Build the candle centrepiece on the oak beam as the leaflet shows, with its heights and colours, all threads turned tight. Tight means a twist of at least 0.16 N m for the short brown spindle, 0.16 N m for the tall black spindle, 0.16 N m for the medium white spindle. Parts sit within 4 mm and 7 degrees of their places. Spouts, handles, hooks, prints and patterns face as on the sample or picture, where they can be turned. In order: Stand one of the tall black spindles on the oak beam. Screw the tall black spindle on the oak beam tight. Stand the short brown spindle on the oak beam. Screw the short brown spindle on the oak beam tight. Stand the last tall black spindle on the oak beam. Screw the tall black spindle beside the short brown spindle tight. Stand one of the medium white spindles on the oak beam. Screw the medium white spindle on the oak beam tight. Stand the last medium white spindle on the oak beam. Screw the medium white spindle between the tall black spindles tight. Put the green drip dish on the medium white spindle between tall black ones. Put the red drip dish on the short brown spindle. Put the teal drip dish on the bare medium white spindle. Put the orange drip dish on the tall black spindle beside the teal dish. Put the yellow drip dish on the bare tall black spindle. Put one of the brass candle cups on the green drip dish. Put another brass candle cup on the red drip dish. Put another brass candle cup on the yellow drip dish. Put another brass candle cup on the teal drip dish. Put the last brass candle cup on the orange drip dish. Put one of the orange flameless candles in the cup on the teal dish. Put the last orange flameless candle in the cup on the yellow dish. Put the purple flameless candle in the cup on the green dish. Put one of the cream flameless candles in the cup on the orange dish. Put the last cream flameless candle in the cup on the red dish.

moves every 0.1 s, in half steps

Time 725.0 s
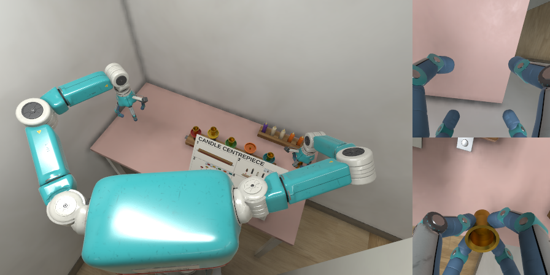C557 R616765388500600500582500557022t500483622i518500622m500519622r483500622e615661334 L420708423500600500545500411077t500545623i545500623m500455623r455500623e368651373

R477450588
R450446571500500500500
R431446553
R417446535
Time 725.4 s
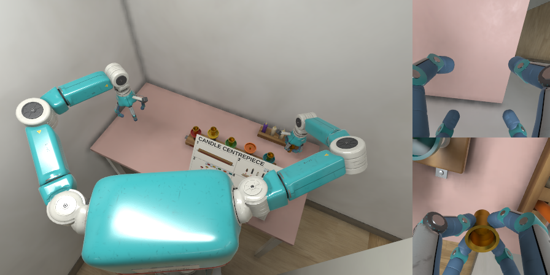C557 R607754404500600500583500556022t500483622i518500622m500519622r483500622e612661343 L420708424500600500545500411077t500545623i545500623m500455623r455500623e368651373

R407448522
R404452511
R402454501
R402458494
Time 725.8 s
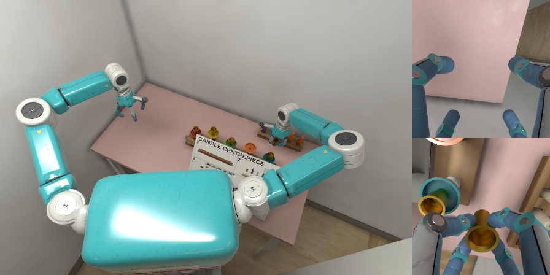C557 R583743407500600500583500556022t500483622i518500622m500519622r483500622e610658346 L420708423500600500545500411077t500545623i545500623m500455623r455500623e368651373

R402460490
R400460486
R408464483
R421470484e480484528
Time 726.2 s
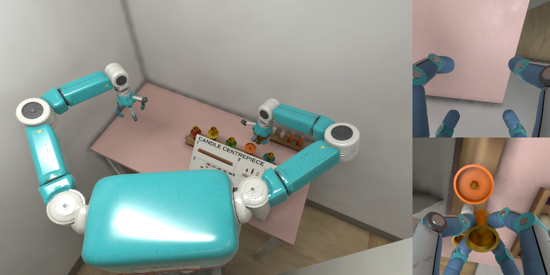C557 R563736405500600500583500556022t500483622i518500622m500519622r483500622e607656352 L420708423500600500545500411077t500545623i545500623m500455623r455500623e368651373

R442478488
R471488493
R494494496498500501500
hold
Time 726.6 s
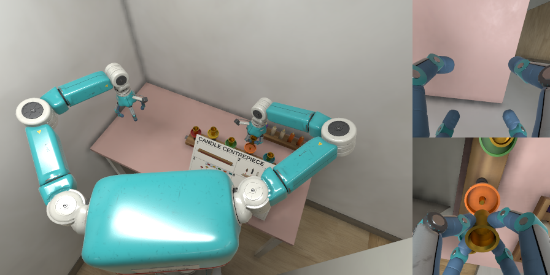C557 R557734404500600500583500556022t500483622i518500622m500519622r483500622e605654355 L420708423500600500545500411077t500545623i545500623m500455623r455500623e368651373

hold
R500516500
R498534501
R500538500
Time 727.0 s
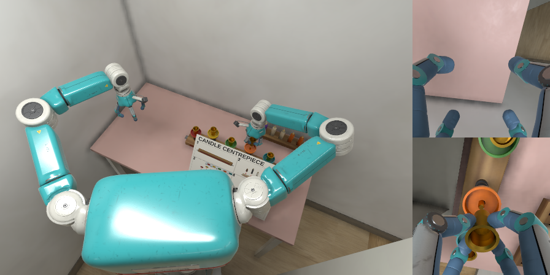C557 R557739404500600499583501556022t500483622i518500622m500519622r483500622e604656356 L420708423500600500545500411077t500545623i545500623m500455623r455500623e368651373

R499532498
R499526498
R499518498
R501514497
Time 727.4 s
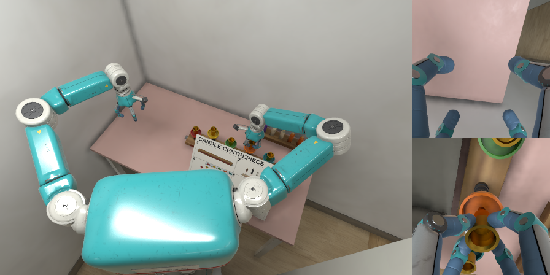C557 R557744404500600499583501556022t500483622i518500622m500519622r483500622e604659358 L420708423500600500545500411077t500545623i545500623m500455623r455500623e368651373

R501514497
hold
hold
hold
R502510499
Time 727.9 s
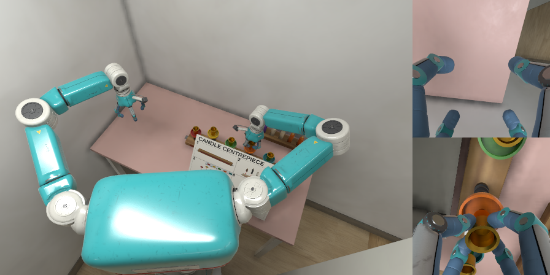C557 R557745404500600500583501556022t500484622i518500622m500519622r483500622e604659358 L420708423500600500545500411077t500545623i545500623m500455623r455500623e368651373

R502516499
R501522497
R502524499
R502520499
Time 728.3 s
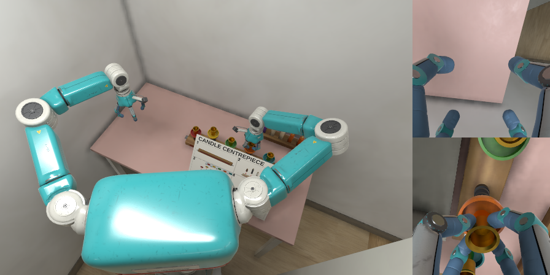C557 R557748404500600499583501556022t500484622i518500622m500519622r483500622e603660359 L420708423500600500545500411077t500545623i545500623m500455623r455500623e368651373

R502518499
hold
hold
hold
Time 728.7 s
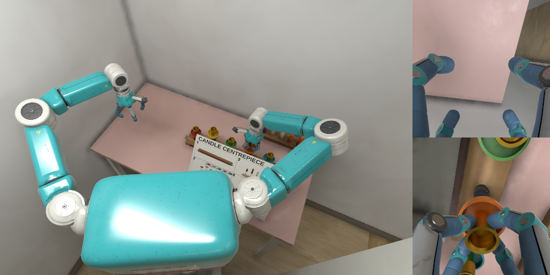C557 R557749404500600500583500557022t500484622i518500621m500519621r483500622e603661360 L420708423500600500545500411077t500545623i545500623m500455623r455500623e368651373

R502502499
R502492499
R503492501
R502492499
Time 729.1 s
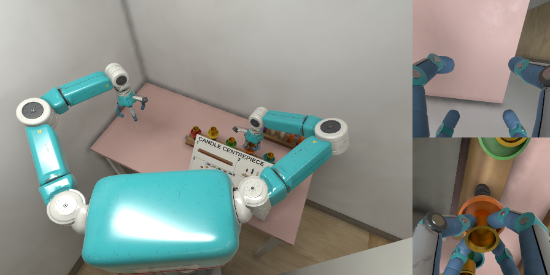C557 R557748404500600499583501556022t500483622i518500621m500519621r483500622e604660359 L420708424500600500545500411077t500545623i545500623m500455623r455500623e368651373

R502492499
hold
R499496498
hold
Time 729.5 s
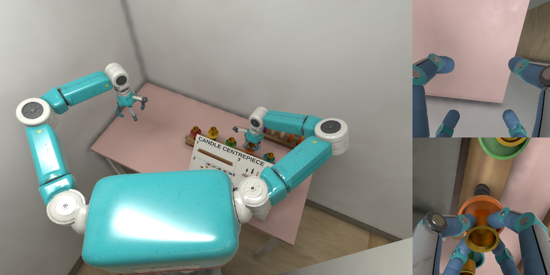C557 R557748404500600499583501556022t500483622i518500621m500519622r483500622e604660359 L420708424500600500545500411077t500545623i545500623m500455623r455500623e368651373

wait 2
Rt500522485i469500478m500468478r532500477
R502496499t500510495i485500493m500485493r515500493
R502492499t500499500i500500501m500500501r500500501
Rt500498500i501500500m500502500r499500500
Rt500498499i502500499m500503499r498500499
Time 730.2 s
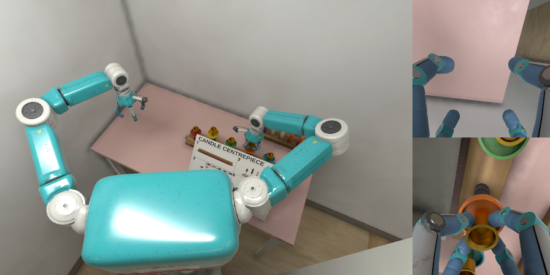C557 R557748404500600499583501556027t500481622i520500623m500520623r481500623e604660359 L420708423500600500545500411077t500545623i545500623m500455623r455500623e368651373

Rt500497499i503500499m500503499r497500499
Rt500489500i511500500m500510500r489500500
Rt500489501i511500501m500509501r488500500
Ri508500501r491500501
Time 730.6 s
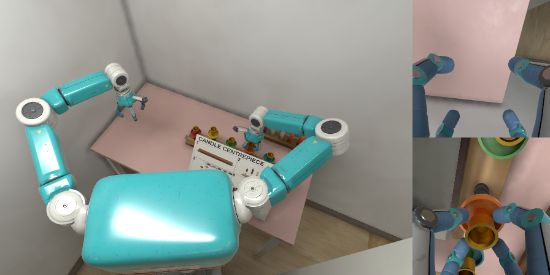C557 R557747404500600499583501556039t500474622i526500622m500526622r475500623e604660359 L420708423500600500545500411077t500545623i545500623m500455623r455500623e368651373

Rm500504501
hold
hold
R499496498i501500500
R499478498
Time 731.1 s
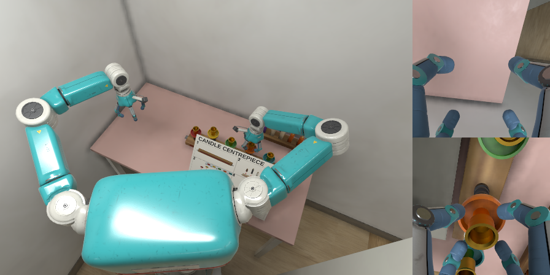C557 R557747404500600499583501556050t500469623i531500623m500531623r468500623e604660359 L420708423500600500545500411077t500545623i545500623m500455623r455500623e368651373

R502454499
R527444506500502500500
R554446514500506500500
R575468522500510500500
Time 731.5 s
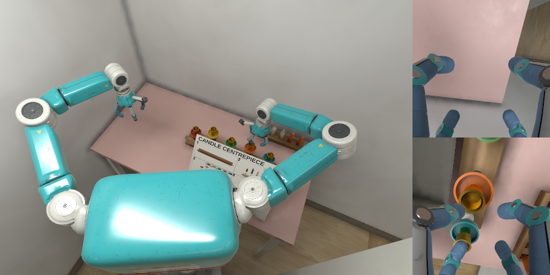C557 R565736406500600500584500554050t500468623i532500623m500531623r468500623e606657354 L420708423500600500545500411077t500545623i545500623m500455623r455500623e368651373

R587496526500510500500
R592516528500508500500
R593522530500508500500
R592526528502510499500
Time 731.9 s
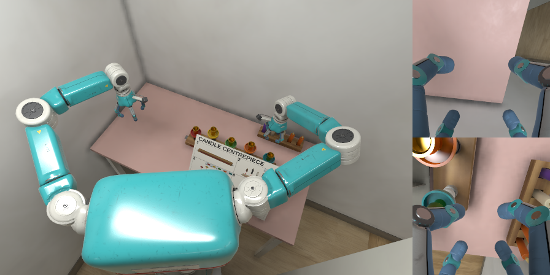C557 R582739412500600499587501549050t500468623i532500623m500531623r468500623e609659350 L420708423500600500545500411077t500545623i545500623m500455623r455500623e368651373

R590530527502510499500e500510504
R590532527500510500500
R588530528500508500500
R588530528502508499500
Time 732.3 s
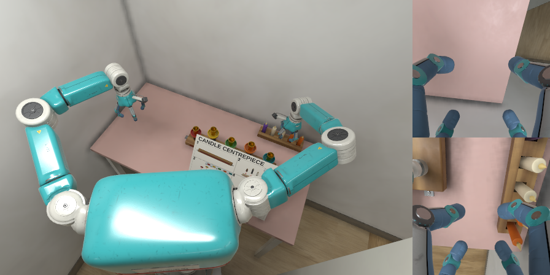C557 R605748419499600499591501542050t500469623i532500623m500531623r468500623e608662352 L420708424500600500545500411077t500545623i545500623m500455623r455500623e368651373

R588530528502508499500
R590530527502510499500
R590530527502510499500
R577526523502508499500
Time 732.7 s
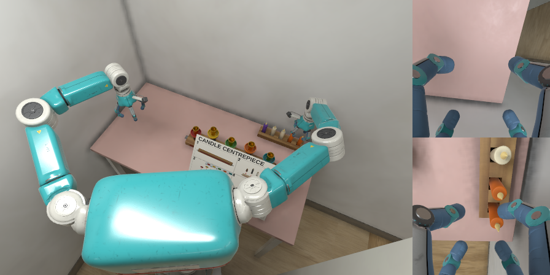C557 R623755425499600500594501535050t500469623i532500623m500531623r468500623e605672359 L420708423500600500545500411077t500545623i545500623m500455623r455500623e368651373

R563520519502506499500
R538510512
R514502503
hold
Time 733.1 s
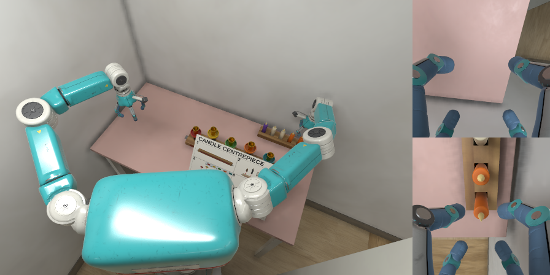C557 R630757427500600500594500534050t500469623i532500623m500531623r468500623e602679364 L420708424500600500545500411077t500545623i545500623m500455623r455500623e368651373

hold
hold
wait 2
R501494497
hold
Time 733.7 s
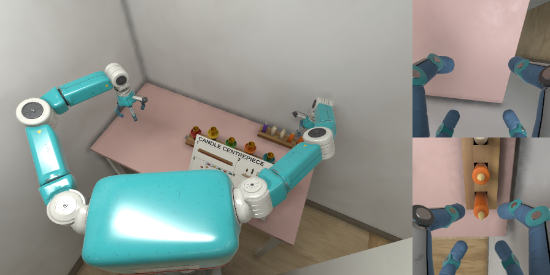C557 R630757427500600500594500534050t500469623i532500623m500531623r468500623e602679364 L420708423500600500545500411077t500545623i545500623m500455623r455500623e368651373

hold
hold
R499520498t500504500i495500500m500495500r505500500
R500544500
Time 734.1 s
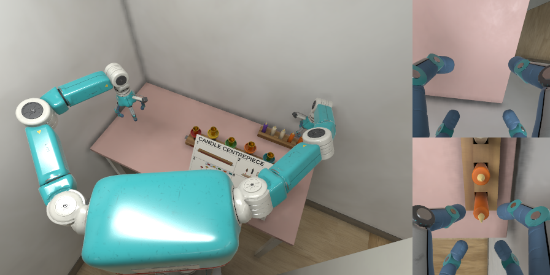C557 R630760427500600500594500534046t500470623i530500623m500529623r470500623e602680364 L420708423500600500545500411077t500545623i545500623m500455623r455500623e368651373

R502558499t500504500m500495500r505500500
R502558499t500504500i495500500m500495500r505500500
R499548498t500504500i495500500m500495500r505500500
R499532498t500504500m500495500r505500500
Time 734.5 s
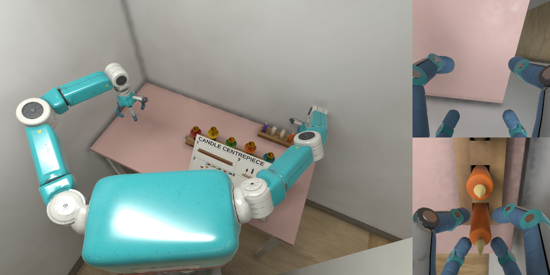C557 R630771427500600500594500534037t500475623i525500623m500524623r475500623e597690368 L420708424500600500545500411077t500545623i545500623m500455623r455500623e368651373

R501514497t500504501i495500500m500495500r506500500
Rt500504501i495500500m500495500r506500500
Rt500504500i495500500m500495500r506500500
Rt500506500i495500500m500495500r506500500
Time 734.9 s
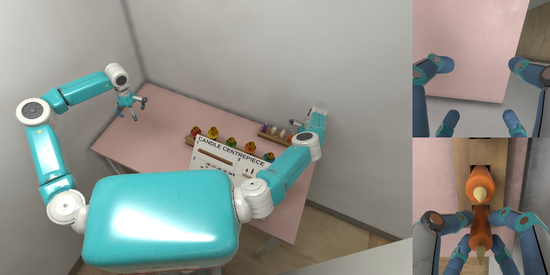C557 R630773427500600500594500534025t500480623i519500623m500518623r482500624e596692368 L420708423500600500545500411077t500545623i545500623m500455623r455500623e368651373

Rt500506500i495500500m500495500r506500500
Rt500505500i495500500m500495500r506500500
Rt500501500i499500500r501500500
R499498498t500507496i490500495m500489495r511500494
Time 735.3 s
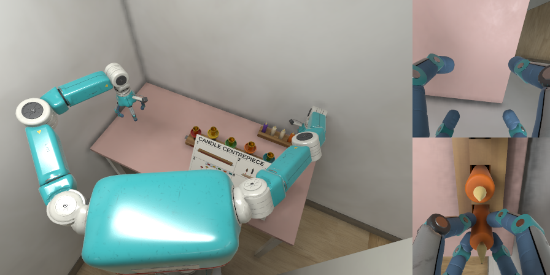C557 R630773427500600500594500534019t500483624i517500624m500516624r485500625e596692368 L420708423500600500545500411077t500545623i545500623m500455623r455500623e368651373

Rt500514492i480500489m500480488r521500487
Rt500519488i474500483m500474482r527500481
R499492498t500518489i475500484m500475483r525500483
R499470498t500517490m500476484
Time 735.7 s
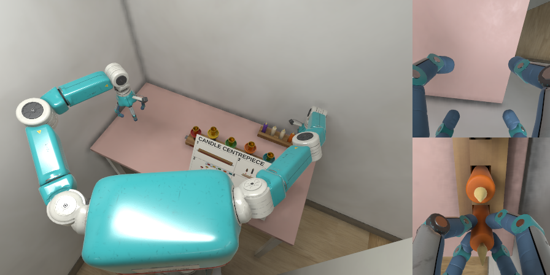C557 R630773427500600500594500534016t500485623i516500623m500514623r487500623e597692368 L420708424500600500545500411077t500545623i545500623m500455623r455500623e368651373

R498444496e522448491
R484430487
R467430475500502500500
R454434463
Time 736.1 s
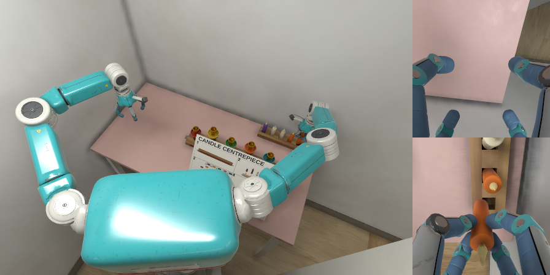C557 R626759424500600500594500533016t500485623i516500623m500514623r486500623e604677362 L420708423500600500545500411077t500545623i545500623m500455623r455500623e368651373

R439434454498500501500
R429438450
R425442447
R425444447
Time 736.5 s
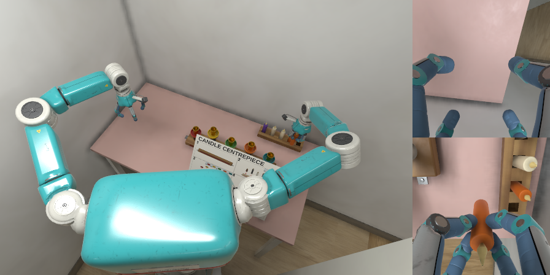C557 R611746413500600500594500533016t500485623i516500623m500514623r486500623e610663348 L420708423500600500545500411077t500545623i545500623m500455623r455500623e368651373

R424444445
R424444445
R425444447
R427442446
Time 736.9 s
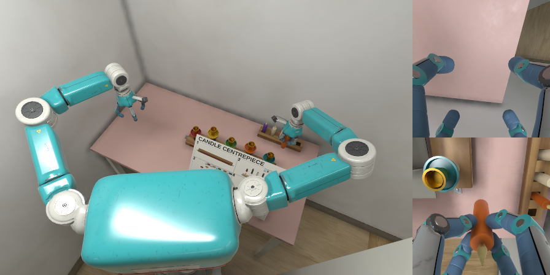C557 R594734402500600500594500533016t500485623i516500623m500514623r486500623e613656337 L420708423500600500545500411077t500545623i545500623m500455623r455500623e368651373

R428444448
R436450453
R447458462
R466474476
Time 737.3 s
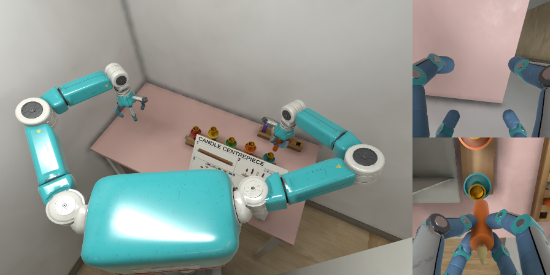C557 R581724394500600501594500533016t500485623i516500623m500514623r486500623e614653330 L420708423500600500545500411077t500545623i545500623m500455623r455500623e368651373

R486488488
hold
hold
R498520501
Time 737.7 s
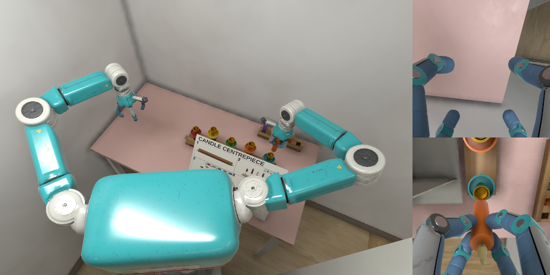C557 R581724393499600500594501533016t500485623i516500623m500514623r486500623e614653330 L420708423500600500545500411077t500545623i545500623m500455623r455500623e368651373

R496540502499500498500
R498546501
R500542500
R500530500
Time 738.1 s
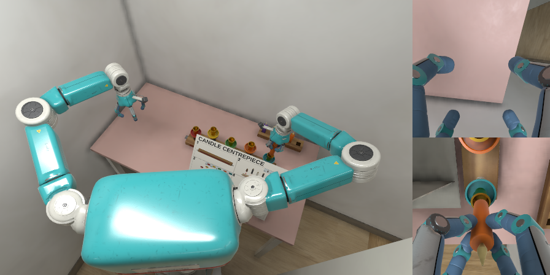C557 R580734393500600500594500533016t500485623i516500623m500514623r486500623e614655333 L420708423500600500545500411077t500545623i545500623m500455623r455500623e368651373

R499520498
R499516498
R499516498
R502516499
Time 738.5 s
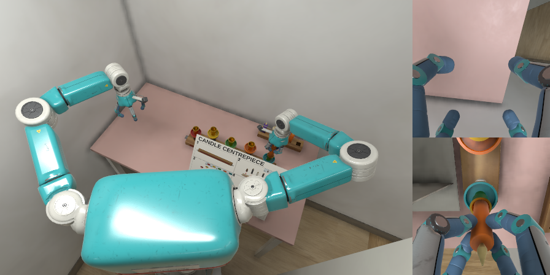C557 R580738393500600500594500533016t500485623i516500623m500514623r486500623e614656335 L420708423500600500545500411077t500545623i545500623m500455623r455500623e368651373

R502514499
R499514498
R499514498
R502508499
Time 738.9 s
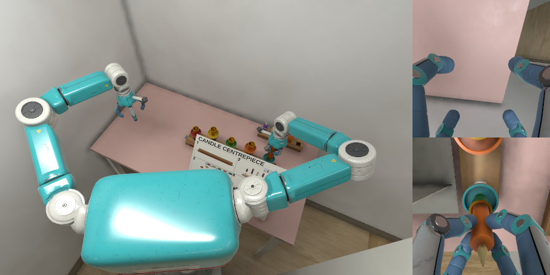C557 R580741393500600500594500533016t500485623i516500622m500514623r487500623e614657336 L420708423500600500545500411077t500545623i545500623m500455623r455500623e368651373

hold
Rr524499485
hold
R500498500
Ri476499485r524499485
Ri476499485m501475484r524499485
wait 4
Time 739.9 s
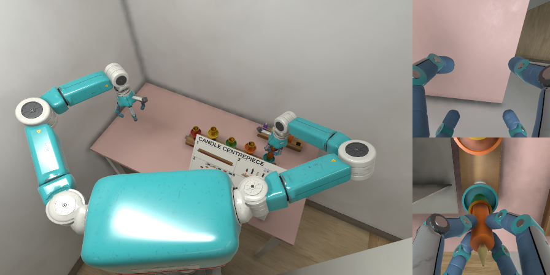C557 R580741394500600500594500533016t500485623i516500623m500514623r486500623e614657336 L420708423500600500545500411077t500545623i545500623m500455623r455500623e368651373

hold
Rt500516491i477499486m501476484r523499486
Rt500508496i488500494m500488493r512500494
R501500497t500499500i500500501m500500501r500500501
Rt500498500i502500500m500501500r499500500
R501502497t500497500i503500500m500502500r498500500
Rt500497500i503500499m500503499r497500499
